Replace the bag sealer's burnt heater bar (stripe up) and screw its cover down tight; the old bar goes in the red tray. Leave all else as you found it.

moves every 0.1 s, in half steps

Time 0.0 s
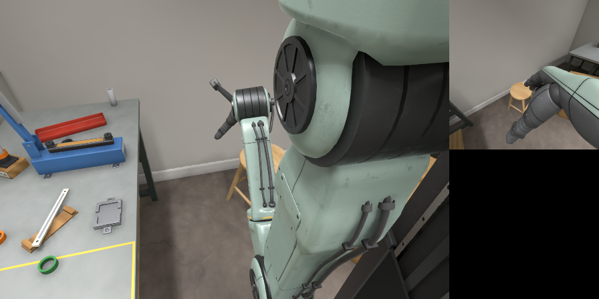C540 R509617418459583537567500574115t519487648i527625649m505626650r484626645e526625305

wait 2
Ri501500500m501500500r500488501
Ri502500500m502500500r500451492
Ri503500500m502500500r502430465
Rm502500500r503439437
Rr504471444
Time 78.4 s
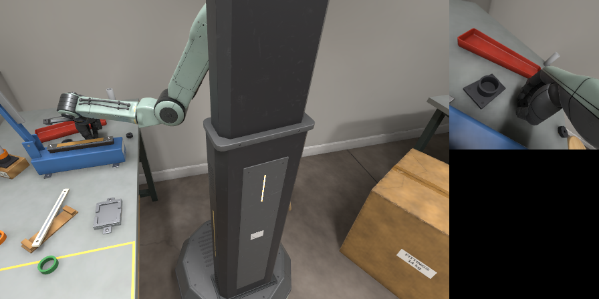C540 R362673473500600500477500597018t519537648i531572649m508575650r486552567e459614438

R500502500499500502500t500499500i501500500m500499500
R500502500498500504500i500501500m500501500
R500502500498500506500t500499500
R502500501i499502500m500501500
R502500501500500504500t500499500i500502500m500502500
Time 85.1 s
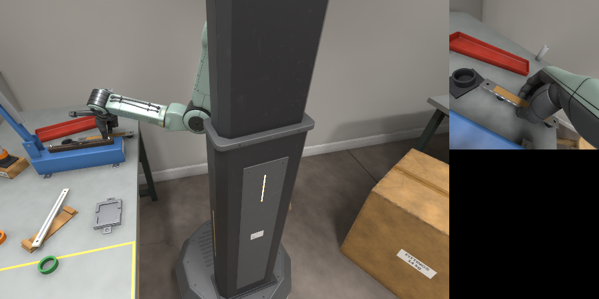C540 R376671477485599497477500597021t519536649i531576650m508576650r487552567e481622438

hold
hold
Rt501514496i499493498m500493498
R502500501498500504500t500505499i500498499m500498499
Rt500499500i500501500m500501500
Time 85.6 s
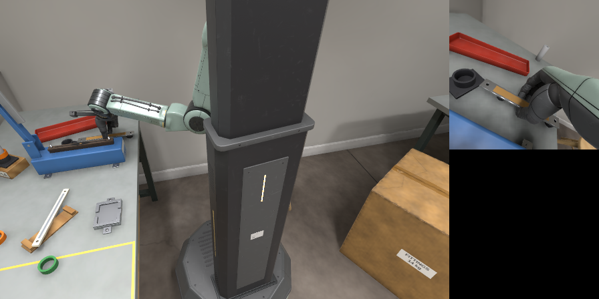C540 R376671477484599496477500597022t519536649i531577650m508577650r487552567e481622438

R502500501498500504500
R500500500499500506500t500499500i500501500m500501500
R500498500i500501500m500501500
R501488498499500502500t500497500i500503500m500503500
R501472498t500494500i500506500m500506500r500498503
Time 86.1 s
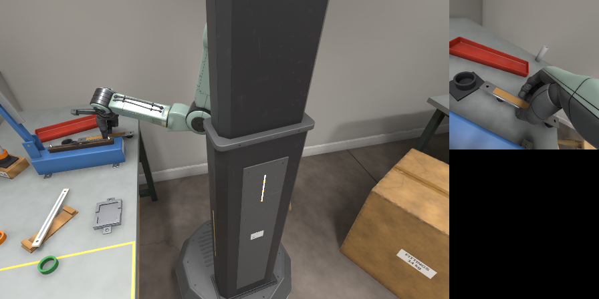C540 R376669477481598496477500597028t519533649i531579650m508580650r487552567e483623438

R501448498i500505500m500505500r500497507
R499426497499500502500t500497500i500503500m500503500r500497508
R496416483499500508500r500498508
R494414465496500514500r500499506
R489426441496500520500
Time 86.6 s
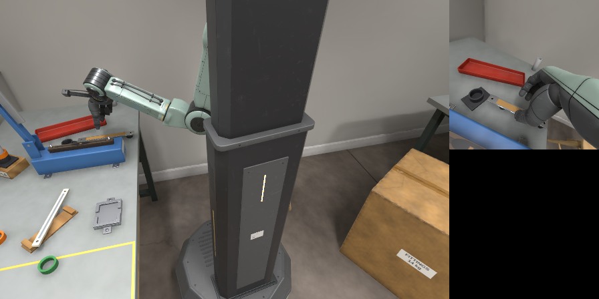C540 R375650473475597494477500597036t519529649i531584650m508584650r487548578e482623438

R485444419496500520500
R482470407496500514500
R478490405
R478510421500500496500
R481526439501500487500
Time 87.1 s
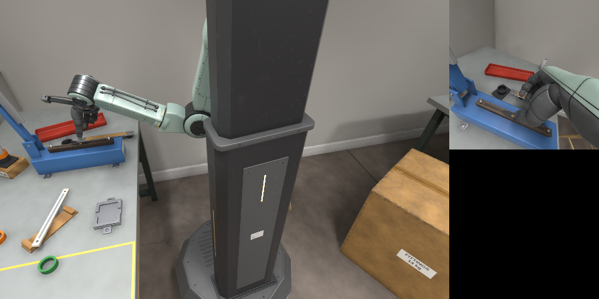C540 R370644447467594493478499597036t519529649i531584650m508584650r487548579e480622432

R487542464503498484500
R494552484503498484500
R498544495501500487500
R498528499501500494500
R500512500
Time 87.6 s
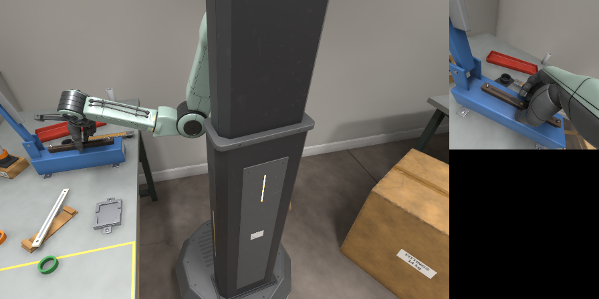C540 R369654444478597495477500597036t519529649i531584650m508584650r487548579e475620430

hold
hold
hold
R500500500500500496500t500505500i500496500m500496500
R498500499501500494500t500506500i500495500m500495500
R498500499502500494500t500506500i500495500m500495500
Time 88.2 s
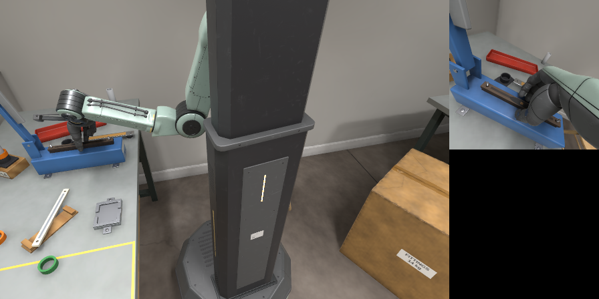C540 R369654444480598495477500597029t519532649i531581650m508581650r487548579e474620430

R500500500502500494500t500506500i500495500m500495500
Rt500505500i500495500m500495500
R500500500501500498500t500505500i500495500m500495500
R500500500t500505500i500495500m500495500
Rt500500499i500495500m500495500
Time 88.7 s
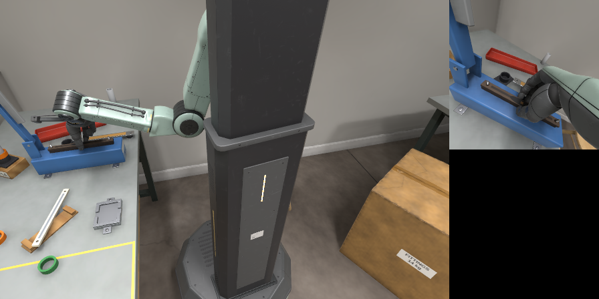C540 R369655444483598496477500597016t519539649i531574650m508574650r487548579e472620430

Rt500502499i500499499m500499499
Rt501509497i499497498m500497498r500500499
R500498500t502517495i499495498m500495497r500500497
R500492500t502520494i498492498m499492497r500500496
R500486500
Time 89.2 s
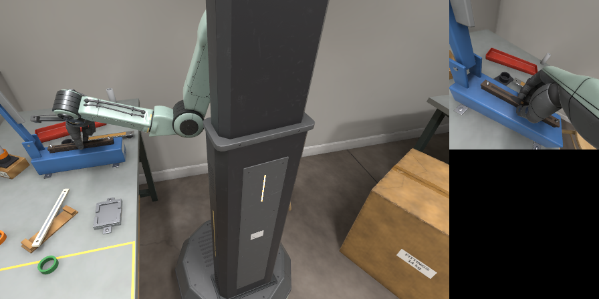C540 R369654444483598496477500597013t520540648i531572650m508572650r487548577e472620430

R499482502r500500497
R499478502i499491497r500500497
R502476501r500500497
R502478501r500501497
R500480500r500501497
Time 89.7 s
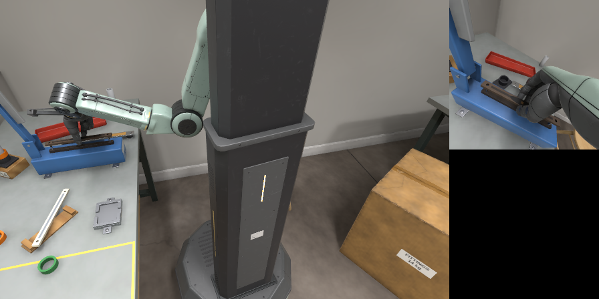C540 R369648444483598496477500597013t519540648i531572650m508572650r487548572e471619430

R500486500
R500492500r500501497
R500496500
hold
R500498500m500492496r500502499
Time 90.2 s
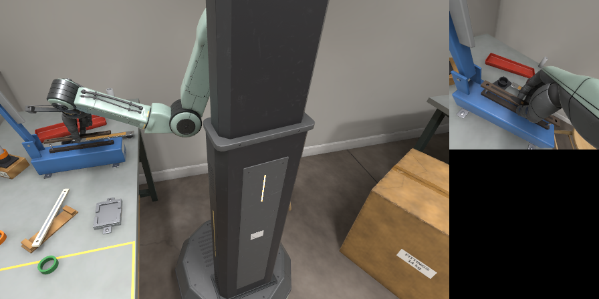C540 R369646444483598496477500597013t519540648i531572650m508572650r487550568e470619430

hold
R500498500
R501490503
R500480509
R500482524500496500500
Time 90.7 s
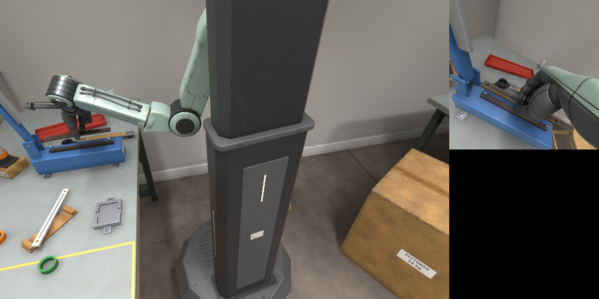C540 R369644445483598496477500597013t519540648i531572650m508572649r487552568e469619430

R499490543499494502500
R492496564498492504500
R484498582498490504500
R474500591498488504500
R460500592498486504500
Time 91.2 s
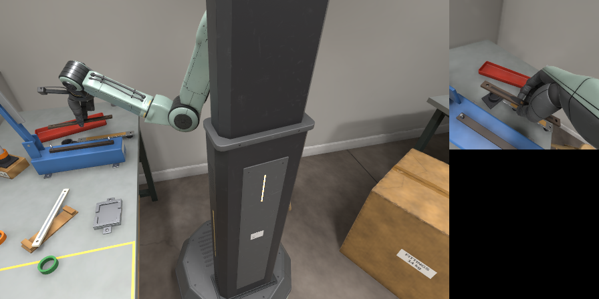C540 R364643466481598493467501594013t519540648i531572650m508572649r487552568e469619436

R446500588498486506500
R434500587499488506500
R421500586499488506500
R413500580499488506500
R411504568499488506500
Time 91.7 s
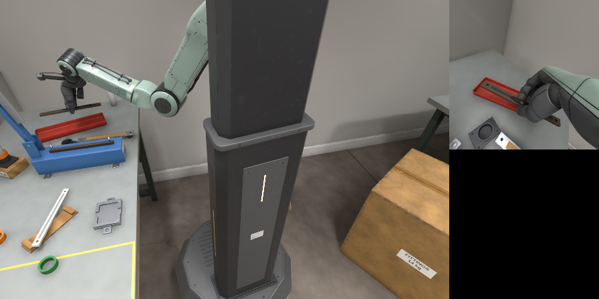C540 R343643489479597488456501590013t519540648i531572650m508572649r487552568e455611448

R417510556500490504500
R439530539500494504500
R462546523
R482550507
R496544500501500503500
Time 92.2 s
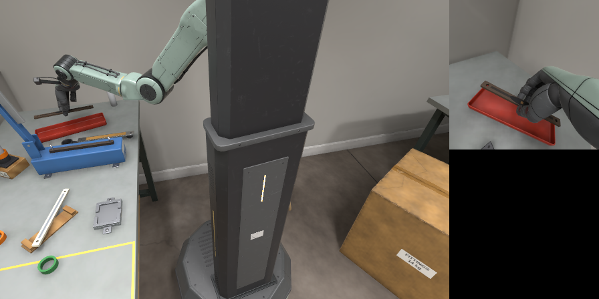C540 R331653496478597487452501588013t519540648i531572650m508572649r487552568e444603454

R501528498
R501512498
hold
hold
R500498500
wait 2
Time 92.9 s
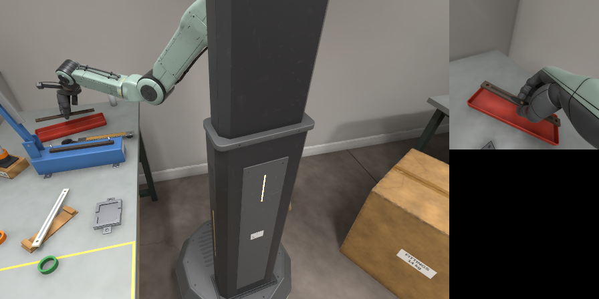C540 R331656496477596487452500588013t519540648i531572650m508572649r487552568e445603454

hold
R500514500
R499530502499498502500
R501542503
R501548503499500502500
R502546501
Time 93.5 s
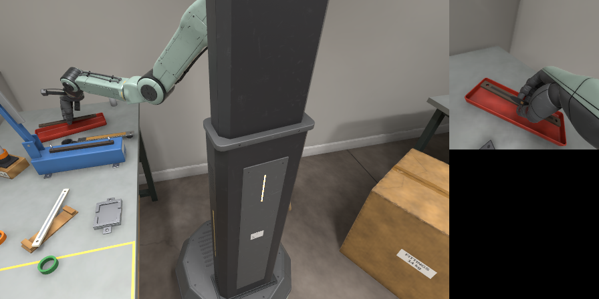C540 R331665497476596486451500587013t519540648i531572650m508572649r487552568e445603454

R501538498
R501526498
R500514500
R500506500
Rt501517495m500492497
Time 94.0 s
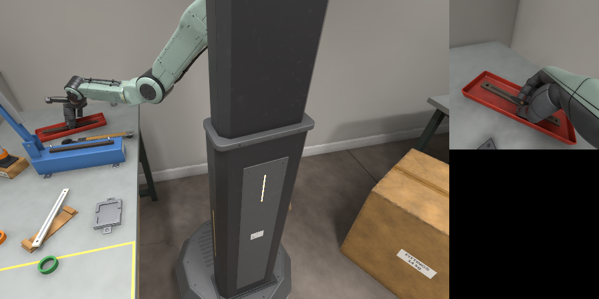C540 R331671496476596486451500587013t519540648i531572650m508572649r487552568e444603454

hold
hold
R500500500499500502500t501509498i499496499m499496499
R501500503498500504500t501500500i500501500m499500500
R501500503498500504500
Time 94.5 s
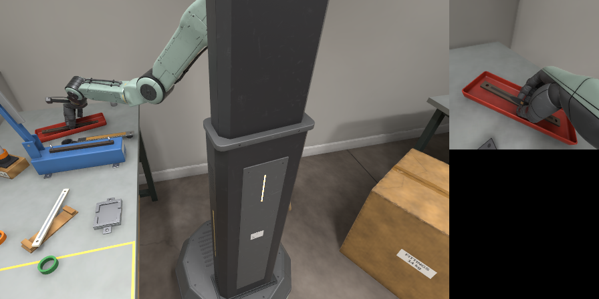C540 R331671496475596486451500587014t519540649i531572650m508572650r487552568e445603454

R502500501498500504500t500500499i500501500m500501500
R502500501498500504500t500500499i500501500m500502500
R502498501498500504500t500499500i500501500
R500486500497500503500t500495500i500505500m500506500r500500501
R500470500t500495500m501507500r500498505
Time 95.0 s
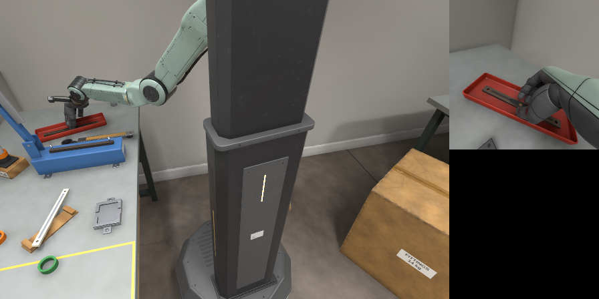C540 R331670496471594484451500587019t519537649i531575650m508575650r487552568e446604454

R501444498500500500500m500504500r500497508
R505420493500498500500t500499500i500501500m500501500r500497508
R511408479500494500500r500499506
R521412461500488500500r500500504
R532428436497480501500
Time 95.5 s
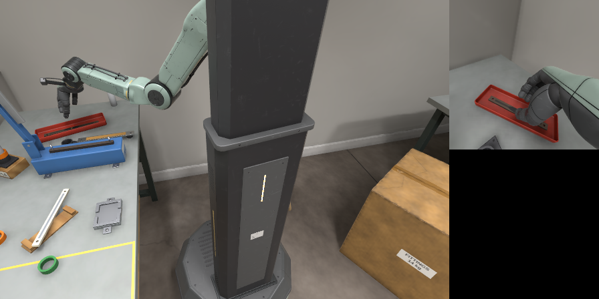C540 R333649492471594483447499585026t519533649i531579650m508579650r487549578e451608452

R542450414497474501500r500500502
R546474400497472501500
R546492394497470501500
R545500391497468501500
R543502390497468501500
